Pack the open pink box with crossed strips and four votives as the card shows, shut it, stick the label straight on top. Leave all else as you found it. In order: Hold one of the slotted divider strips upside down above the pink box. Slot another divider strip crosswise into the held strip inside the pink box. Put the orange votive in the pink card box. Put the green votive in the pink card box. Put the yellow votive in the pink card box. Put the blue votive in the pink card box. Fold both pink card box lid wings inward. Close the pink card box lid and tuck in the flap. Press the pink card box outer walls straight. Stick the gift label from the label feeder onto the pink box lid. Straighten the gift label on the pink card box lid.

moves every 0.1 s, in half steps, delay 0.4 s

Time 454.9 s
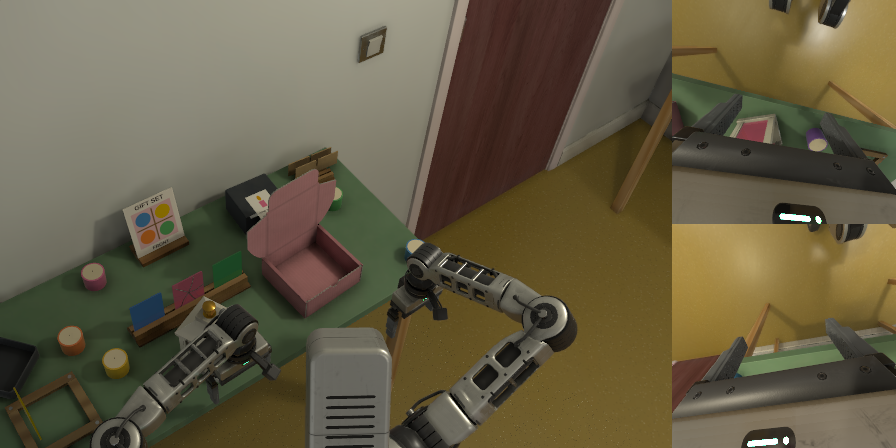C550 R563873495500600500423500436110e613797447 L472867448500600500423500436110e427823393

hold
R500496500 L500496500
R500484500e500484500 L500484500e500484500
R500466500e500466500 L500468500e500466500
R500454500e500456500 L500454500e500456500
R500446500e500454497 L500446500e502452501
R500452500e500456497 L500452500e500454500
R500458500e500460500 L501458498e500458500
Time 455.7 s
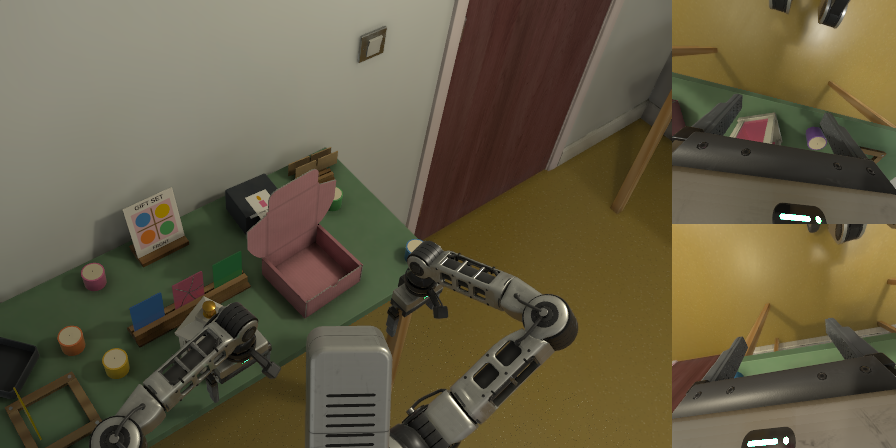C550 R563869495500600500423500436110e613794447 L472863448500600500423500436110e428819393

R500464500e500462500 L500462500e500462500
R500462500e500462500 L500462500e500464500
R500464500e500462500 L500464500e500462500
R500464500e502462501 L500464500e500462500
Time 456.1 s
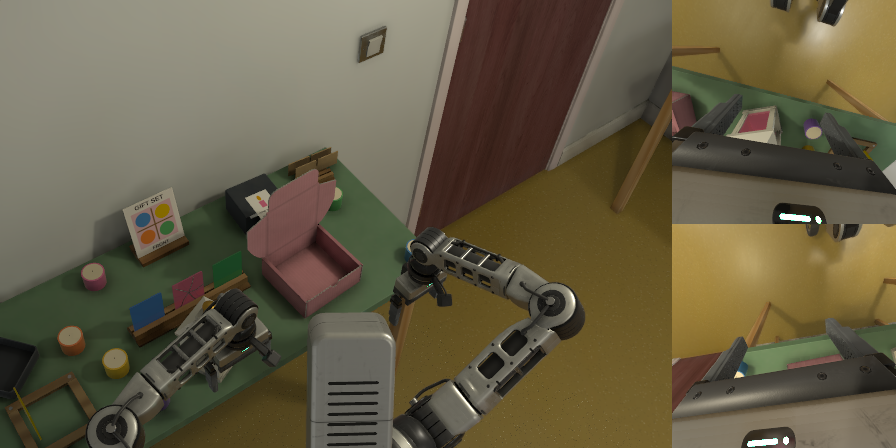C550 R563859495500600500423500436110e613784447 L472852448500600500423500436110e428809393

R500472500e499462504 L500472500e497466500
Le499482502
hold
hold
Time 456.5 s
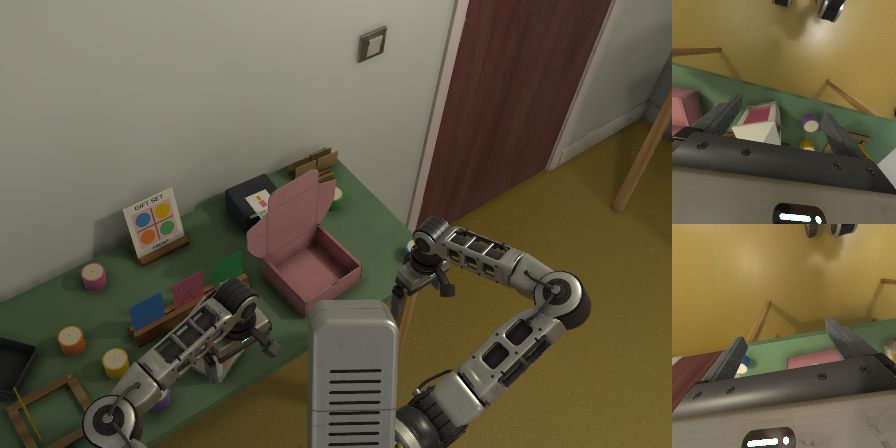C550 R563850495500600500423500436110e613776447 L472844448500600500423500436110e428801393

R500498500
hold
hold
hold
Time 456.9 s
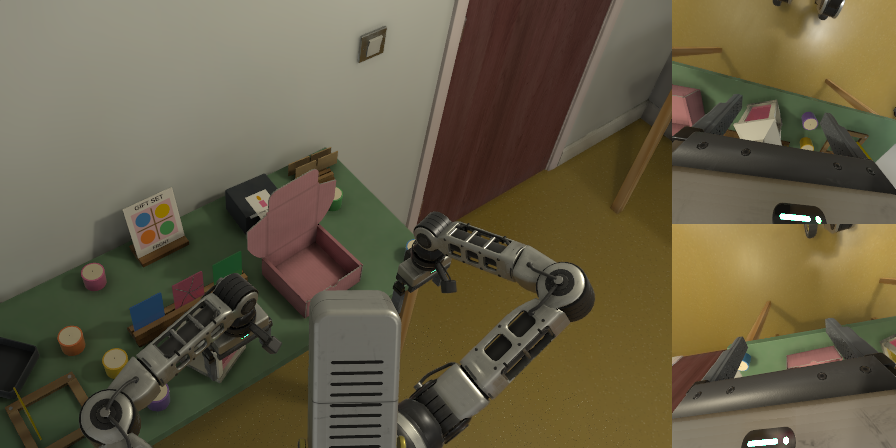C550 R563849495500600500423500436110e613773447 L472843448500600500423500436110e427799393

R497498503503500503500
R493496508506500505500
R491496513509500508500
R487494518512500510500
R482490521515500513500
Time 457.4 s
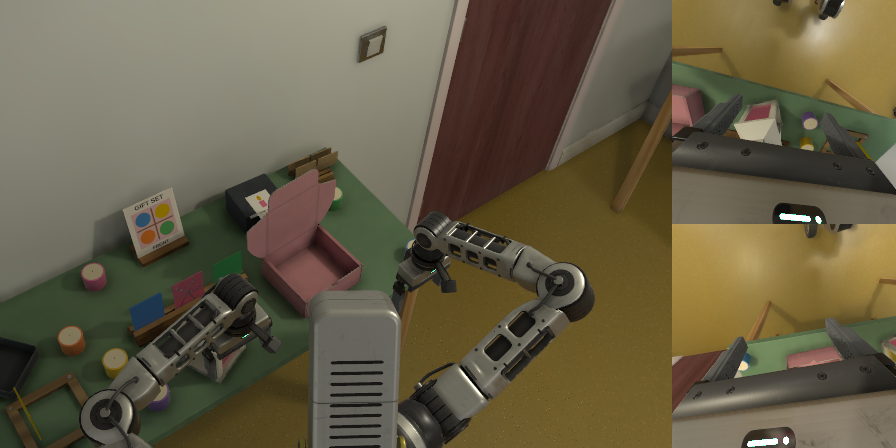C550 R563849495499600501423500436110e613773447 L472842448500600500423500436110e427798393

R476486525517500517500
R474484528520498520500e519520490
R470478529523498522500e520524489
R464472533526498525500e519522487
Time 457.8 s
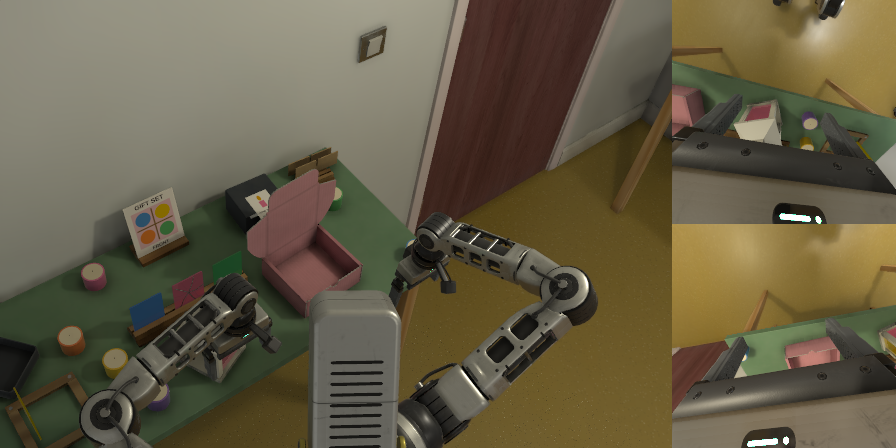C550 R561848498493599508423500436110e615774446 L472842448500600500423500436110e427798393

R460464534529496528500e519522487 L500498500
R456456533531496529500e522524487
R453446531532496533500e522528487
R448436530535494536500e520530489
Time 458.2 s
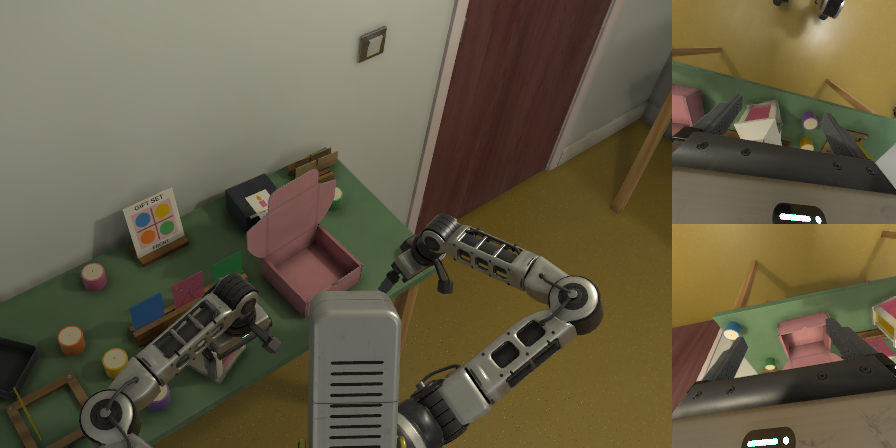C550 R553843506475593526424498435110e619778443 L472842448500600500423500436110e427799393

R447426525537492537500e519532490
R445414518539490541500e519536490
R441402510540486542500e515536495
R444388504547484543500e511538499
